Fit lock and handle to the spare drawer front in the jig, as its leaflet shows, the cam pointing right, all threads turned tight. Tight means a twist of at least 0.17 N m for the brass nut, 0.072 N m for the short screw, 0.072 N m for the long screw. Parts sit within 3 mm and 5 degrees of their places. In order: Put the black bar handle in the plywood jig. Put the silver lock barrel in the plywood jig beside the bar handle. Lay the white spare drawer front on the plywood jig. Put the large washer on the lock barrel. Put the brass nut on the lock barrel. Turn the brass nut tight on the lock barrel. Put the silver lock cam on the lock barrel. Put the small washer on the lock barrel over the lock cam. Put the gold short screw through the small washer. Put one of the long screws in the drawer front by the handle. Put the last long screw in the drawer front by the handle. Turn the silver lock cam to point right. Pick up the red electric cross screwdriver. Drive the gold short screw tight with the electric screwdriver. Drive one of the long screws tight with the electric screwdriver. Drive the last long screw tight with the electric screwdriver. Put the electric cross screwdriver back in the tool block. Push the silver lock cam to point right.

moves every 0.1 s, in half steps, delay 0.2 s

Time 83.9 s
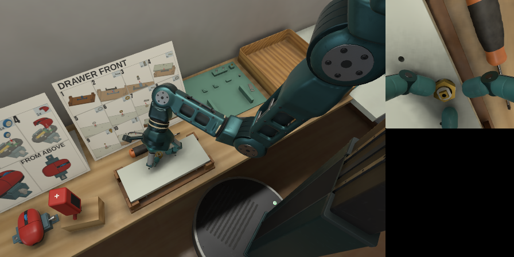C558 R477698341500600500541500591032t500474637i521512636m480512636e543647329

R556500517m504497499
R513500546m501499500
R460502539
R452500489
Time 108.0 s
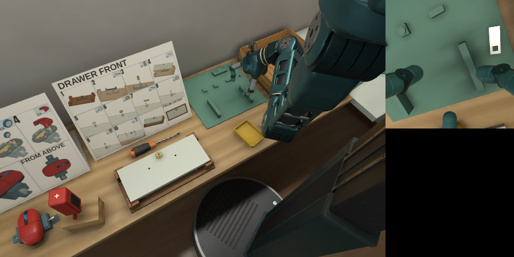C558 R559691414483598503586516451070t500457651i537521651m463522651e566647341

hold
hold
hold
R498516500
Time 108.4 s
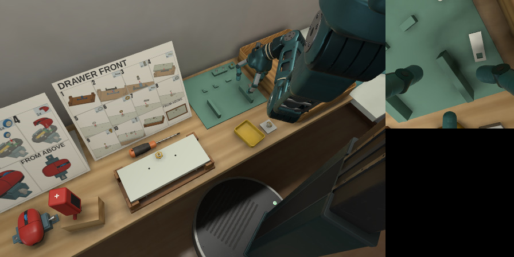C558 R564695418479597490581511442070t500457651i537521651m463522651e570643351

R497532503
R497538503
R497534503
R498530500
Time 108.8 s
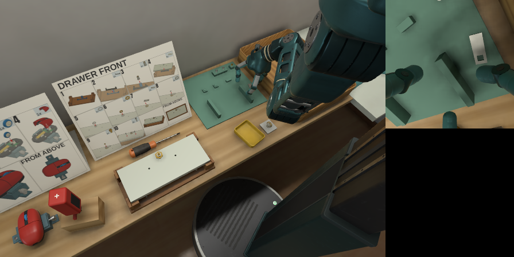C558 R564697418480597491581511442070t500457651i537521651m463522651e570643351

R500524500
hold
R500506500i501501501
hold
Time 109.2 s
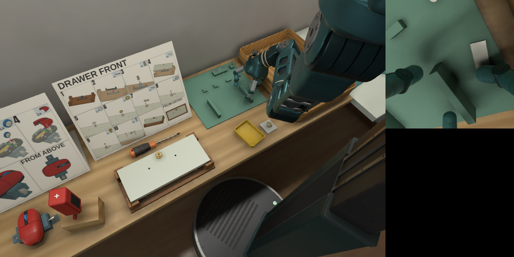C558 R563705419480597491581511442069t500457651i536521650m463522651e570643351

Ri503502502
R496504499
R487504505i504502502
R476504512i504502502
R469506518i504502502
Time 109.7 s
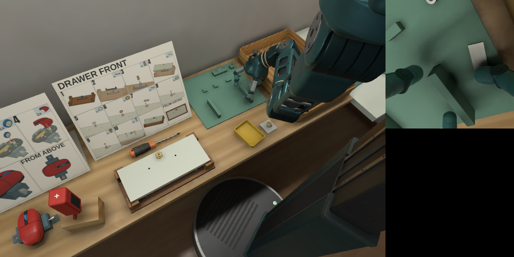C558 R563705419480598491581511442068t500457651i535520650m463522651e570643351

R467506518i504502502
R467506516
R467506516i504502502
R468506514i504502502
